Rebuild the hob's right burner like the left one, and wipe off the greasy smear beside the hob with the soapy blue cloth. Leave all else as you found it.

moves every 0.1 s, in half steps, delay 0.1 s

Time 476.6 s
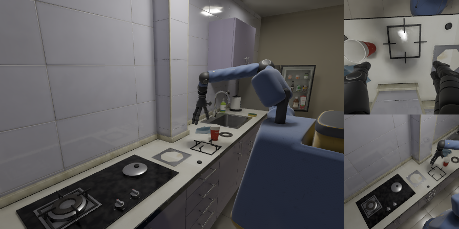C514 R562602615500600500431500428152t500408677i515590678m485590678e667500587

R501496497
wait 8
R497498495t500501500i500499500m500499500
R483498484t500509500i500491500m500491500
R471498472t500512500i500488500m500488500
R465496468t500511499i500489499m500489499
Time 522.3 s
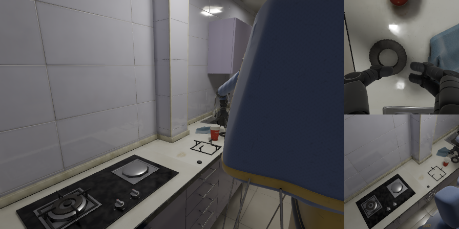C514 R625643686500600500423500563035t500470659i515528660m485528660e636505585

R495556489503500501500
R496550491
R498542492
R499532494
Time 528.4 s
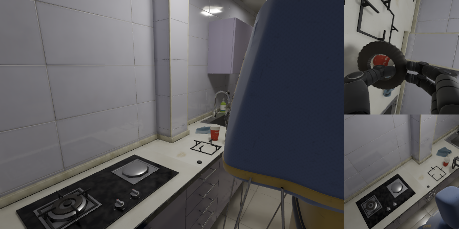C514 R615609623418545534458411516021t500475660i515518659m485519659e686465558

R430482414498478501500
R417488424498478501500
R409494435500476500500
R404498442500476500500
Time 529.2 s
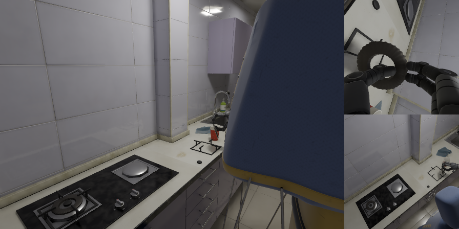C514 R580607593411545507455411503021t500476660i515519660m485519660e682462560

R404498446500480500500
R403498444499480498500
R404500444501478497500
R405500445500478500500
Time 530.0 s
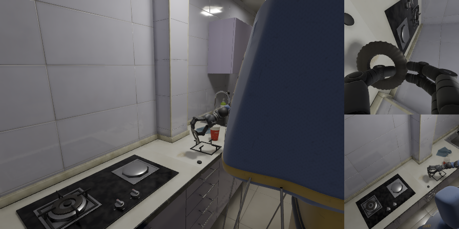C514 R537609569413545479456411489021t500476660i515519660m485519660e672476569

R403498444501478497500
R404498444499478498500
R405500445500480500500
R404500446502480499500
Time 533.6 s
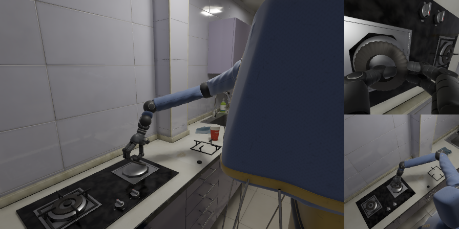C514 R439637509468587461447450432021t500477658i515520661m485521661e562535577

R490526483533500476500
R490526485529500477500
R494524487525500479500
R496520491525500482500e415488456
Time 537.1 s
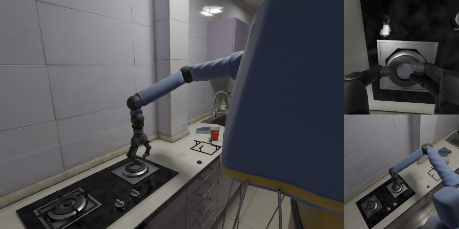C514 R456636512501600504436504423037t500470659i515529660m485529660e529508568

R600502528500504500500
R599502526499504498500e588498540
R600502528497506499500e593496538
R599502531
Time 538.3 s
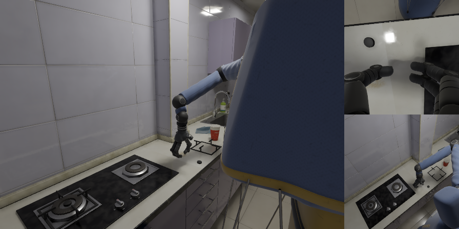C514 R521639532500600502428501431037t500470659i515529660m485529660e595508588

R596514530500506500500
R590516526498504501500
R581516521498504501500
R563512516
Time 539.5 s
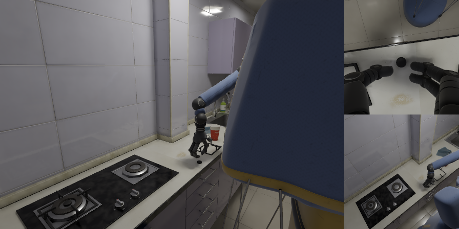C514 R549645541500600500424500435037t500470659i515529660m485529660e632506586

R501546497e479512501
R499544498500500500500
R499538498
R502534495
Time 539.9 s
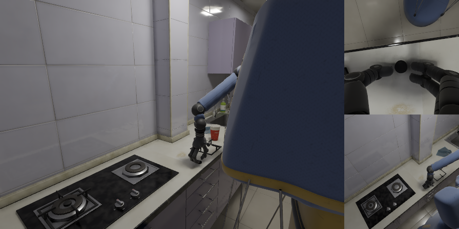C514 R548655541500600500424500435037t500470659i515529660m485529660e627509586

R503520496
hold
Ri500501501m500500501
R501502497
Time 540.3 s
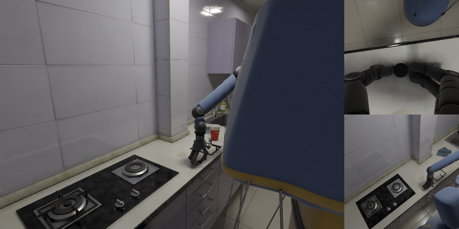C514 R549659541500600500424500435036t500470658i515528659m485529659e625510586

Rt500502500i500498501m500498501
Rt500505501i500496501m500496501
Rt500505500
Ri500495500m500495500
Rt500502500i500495500m500495500
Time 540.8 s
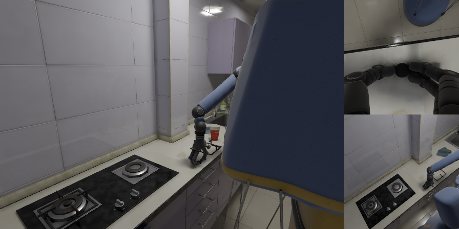C514 R548659541500600500424500435030t500474658i515526660m485526660e625510586

Rt500502500
Rt500497501i500496501m500496501
Rt500499500i500500501m500500501
Rt500503498i500498499m500498499
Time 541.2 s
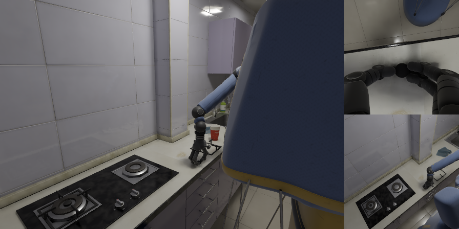C514 R548659541500600500424500435025t500475658i515522660m485522660e625511586

Rt500508497i500496498m500495498
Rt500509496i500494497m500494497
hold
Rt500509497i500492498m500492498
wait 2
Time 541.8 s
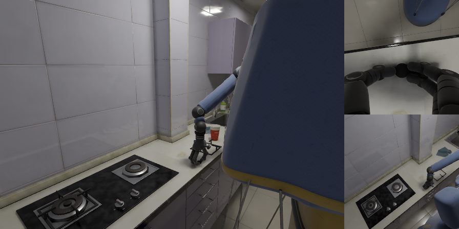C514 R548659541500600500424500435024t500476658i515522659m485522659e625511586

R503488496
R503474496
R501458497
R496448495
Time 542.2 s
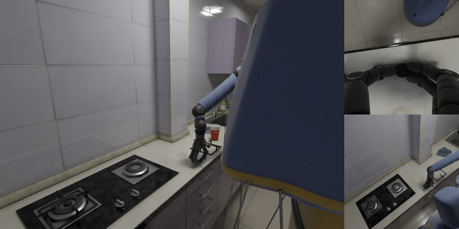C514 R549657541500600500424500435023t500476658i515522660m485522661e627510586

R471448490502498499500
R439456483502496499500
R414470477499496498500e415504512
R401482474499496498500e397504511
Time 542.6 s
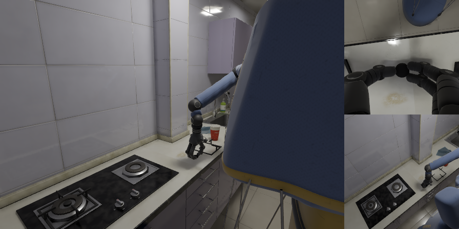C514 R540646539500600501425500433023t500476658i515522660m485522661e623508587

R399486473500494500500e394506506
R402486471500494500500i500492495m500492495e399508502
R403484473500494500500e401510496
R402484471500494500500e399506493
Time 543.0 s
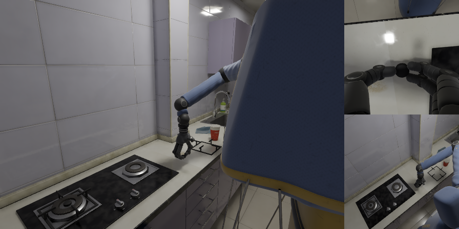C514 R518644533500600500428500430023t500476658i515522660m485522660e600509588

R400486472501494502500e399502488
R400486472501496502500
R400486472501496502500
R403486473500494500500
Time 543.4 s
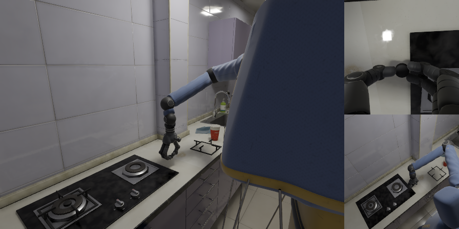C514 R496641528500600500431500428023t500476658i515522660m485522660e577510586

R400484472500494500500
R400484472501494502500
R403486473501494502500e409498468
R403486473501494502500e410496465
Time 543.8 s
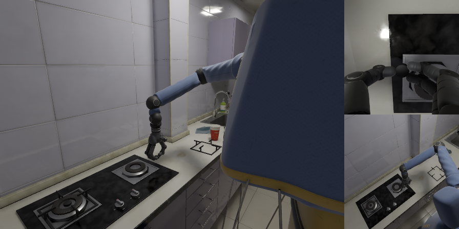C514 R475639523500600500434500425023t500476658i515522660m485522660e557511581

R400484472501494502500e414496463
R402484471501496502500
R407486473501496502500
R418492477500496500500
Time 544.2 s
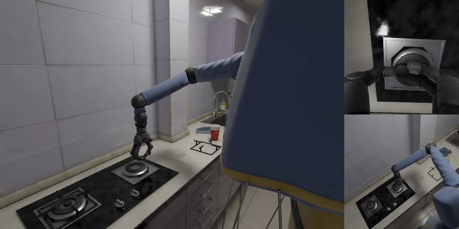C514 R453636517500600500437500422023t500476658i515522660m485522660e538509573

R448510485
R479526492501498502500
R496522497
hold
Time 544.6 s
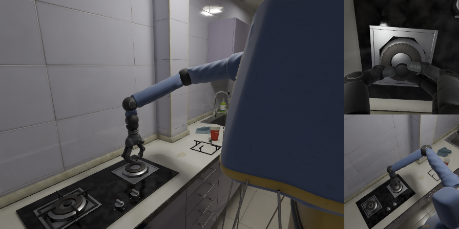C514 R443640515501600500439500421023t500476658i515522660m485522660e528512567

hold
hold
hold
hold
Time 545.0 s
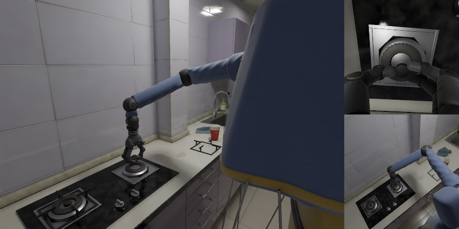C514 R443640515500600500439500421023t500476658i515522660m485522660e528513567

hold
R501496497
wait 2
R502512499
R503528501t500507497m500491496
R504532498e495516494
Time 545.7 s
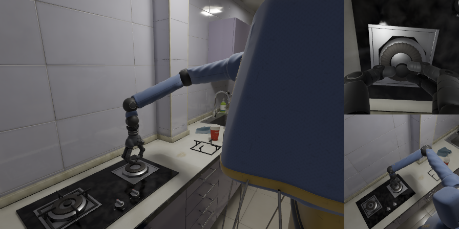C514 R443641515500600500439500421023t500476658i515522660m485522660e528513566

R503528496
R503524496
R501522497
R501512497
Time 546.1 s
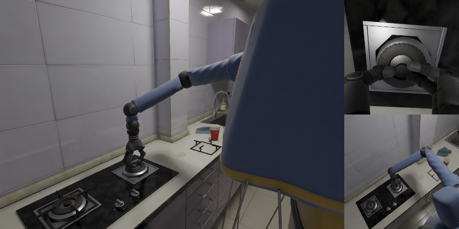C514 R443648515500600500439500421023t500476658i515522660m485522660e527516565

R501502497
hold
hold
Rt500504499i500496498m500496498
Rt500501500i500499500m500499500
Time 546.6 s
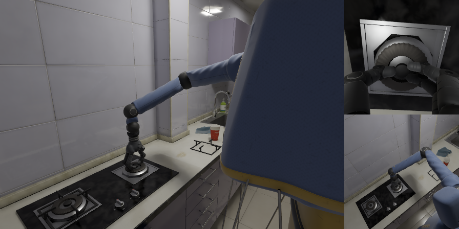C514 R443650515500600500439500421023t500476658i515522660m485522660e527518565

Rt500498500i500502500m500502500
hold
hold
hold
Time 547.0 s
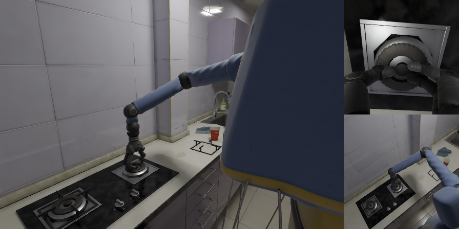C514 R443650515500600500439500421026t500474658i515523660m485523660e527518565

hold
Rt500499500
hold
Rm500501500
hold
R501488497t500502500i500499500m500499500
R501470497t500504499i500497499m500496499
R501452497t500507498i500495498m500494498
R502440499t500506498i500495498m500495498
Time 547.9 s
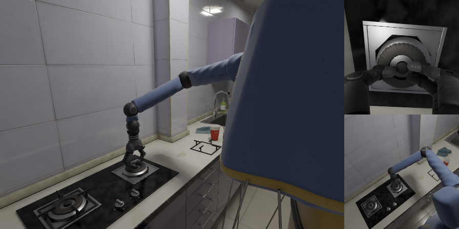C514 R443648515500600500439500421024t500476658i515522660m485522660e527516566

R519446513t500498502i500502501m500502501
R546462536e546472531
R568478554t500496502
R579488564
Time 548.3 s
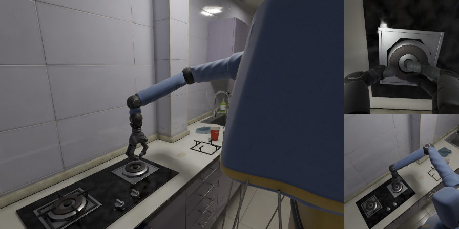C514 R450637521500600500439500421022t500477658i515522660m485521660e533510570

R583496567
R580498566
R579498564e583492531
R579496564e584488528
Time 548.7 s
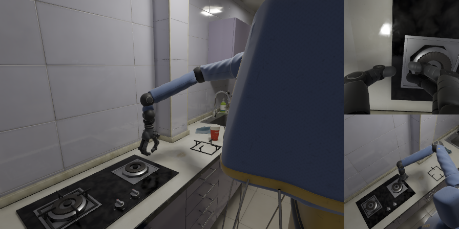C514 R467636536500600500439500421024t500476659i515522660m485522660e553508580

R581496563e588486527
R582496565e593490524
R580496566
R580496566
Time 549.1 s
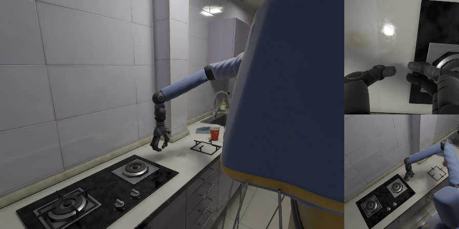C514 R484636550500600500439500421024t500476659i515522660m485522660e573505586

R581498563
R581496563
R580496566e587490505
R580496566e583486502
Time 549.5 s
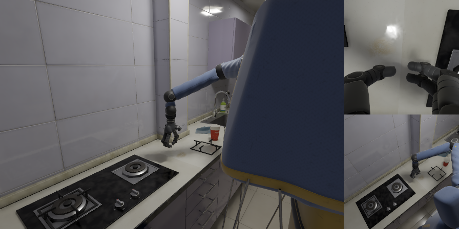C514 R502636565500600500439500421024t500476659i515522660m485522660e594504589

R579496564
R579496564
R580496566
R582496565
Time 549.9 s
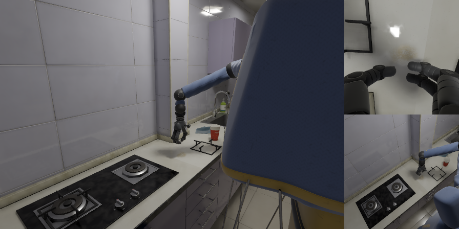C514 R519636579500600500439500421024t500476659i515522660m485522660e613501589

R582496565
R580496566
R580496566e565490487
R581496563
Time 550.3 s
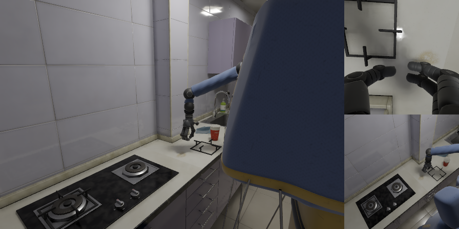C514 R536636594500600500439500421024t500476659i515522660m485522660e631500586

R578496562
R574496558
R562494550
R547496538
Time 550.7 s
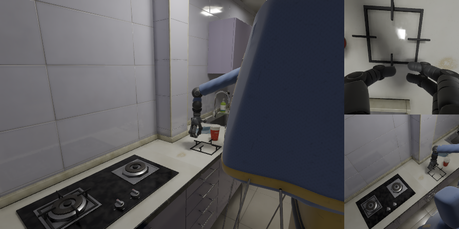C514 R553635608500600500439499421024t500476659i515522660m485522660e644499583

R531498523
R514498507
hold
hold
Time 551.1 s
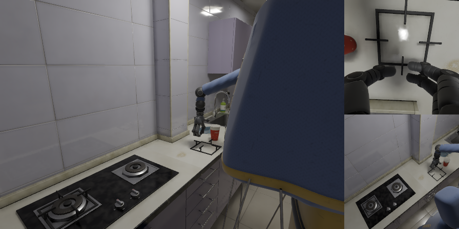C514 R558636613500600500439500421024t500476659i515522660m485522660e649499581

R498518496
R498542496
R500554496
R500552496502498499500
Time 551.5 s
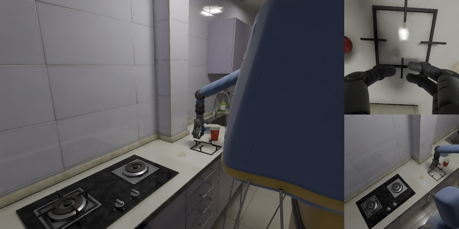C514 R558642612500600500439500421024t500476659i515522660m485522660e647499582

R499544498
R501536497
R503518496
hold
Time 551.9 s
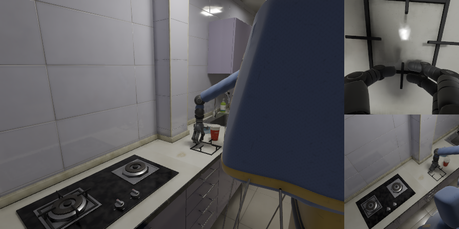C514 R558652612501600500439501420024t500476659i515522660m485522660e642502583

hold
hold
hold
hold
R498496496
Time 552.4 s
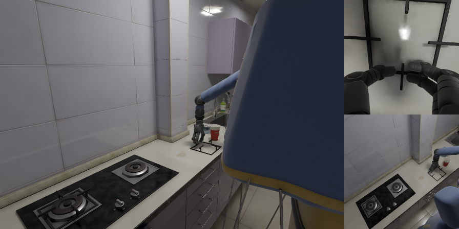C514 R558652612501600500439501420024t500476659i515522660m485522660e642502583

hold
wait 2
Rt500507500i500495500m500495500
hold
Ri500495500m500495500
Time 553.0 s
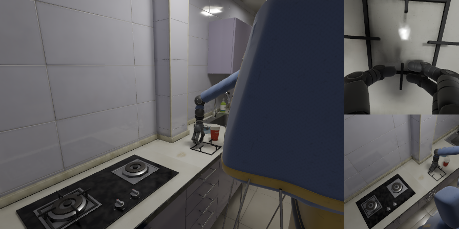C514 R558652612501600501439501420021t500477659i515522660m485521660e642502583

Rt500503500i500495500m500495500
Rt500502500i500495500m500495500
Rt500503500i500495500m500495500
Rt500504500i500495500m500495500
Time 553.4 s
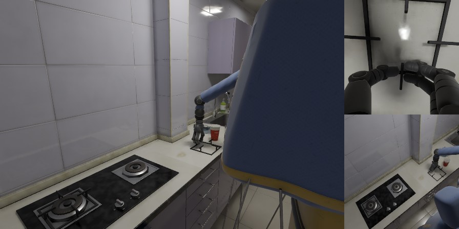C514 R558652612501600500439501420010t500483659i515516660m485515660e642502583

Rt500504500i500499500m500500499
Rt500499500m500499500
Rt500505496i500495497m500495497
Rt500511492i500490494m500489494
Rt500515489i500486492m500486492
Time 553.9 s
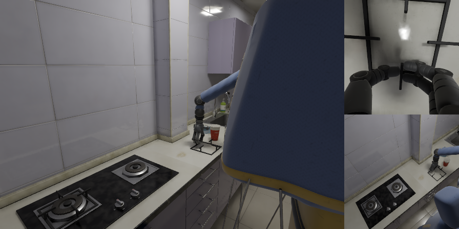C514 R558652612501600500439501420003t500486659i515512660m485512660e642502583

Rt500514490i500488493
R501494497t500515491i500488494
Ri500488494
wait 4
R501494497
hold
hold
R506480495506500508500
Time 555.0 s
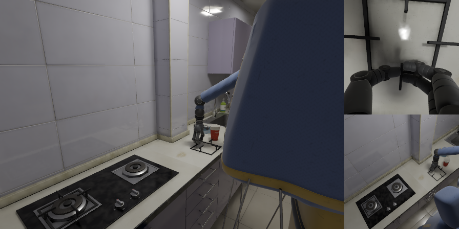C514 R558652612501600500439501420000t500488658i515510659m485510659e642502583

R509466491512500516500
R516454488518500525500
R519448484523500529500
R522444481524500531500e617480444
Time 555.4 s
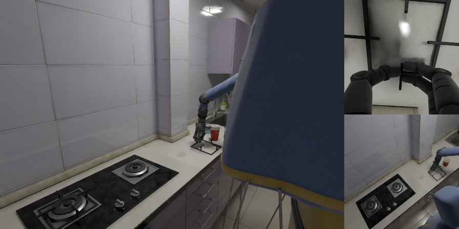C514 R559648612493600506439501420000t500488658i515510659m485510659e654499579

R521446479524500531500e615484439
R523448478522500532500
R526452476522500532500
R532456474524498531500
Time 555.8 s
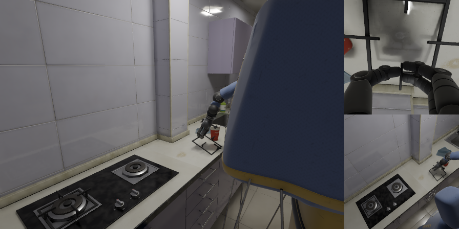C514 R563636608469592524439501421000t500488658i515510659m485510659e679495567

R535456472524498533500e594486427
R537460471524500533500e586492426
R536458469524500531500e574496432
R536446469523500529500e572494428
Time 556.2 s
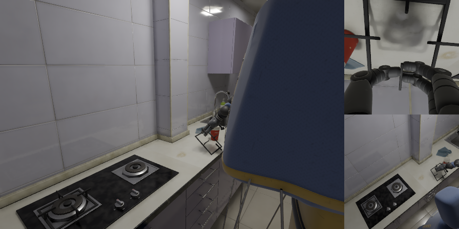C514 R569627603450577539439501421000t500488658i515510659m485510659e698492551

R534432473519500526500t500514491i500487492e569494425
R525436479514498520500
R515444486510498513500
R505468491505500506500
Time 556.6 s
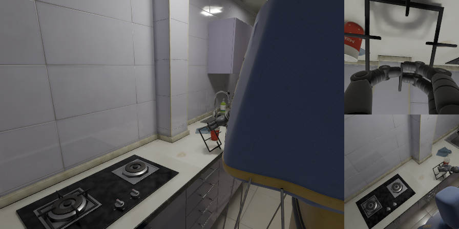C514 R576615599438561548439501421000t500488658i515511660m485510659e712491536

R499486498
hold
hold
hold
